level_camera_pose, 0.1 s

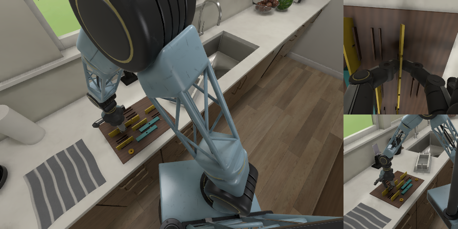R -293 710 391, -4 100 4, -66 -6 75, 0, tips 0 -12 174, 30 114 166, 0 8 177, -30 111 168. Camera 1678, 0 83 56, 100 0 0
R427678348496600504434494575000t500500500i500500500m500500500r500500500

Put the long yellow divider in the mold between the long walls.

Rt500525486i500492505m500460474r500494504
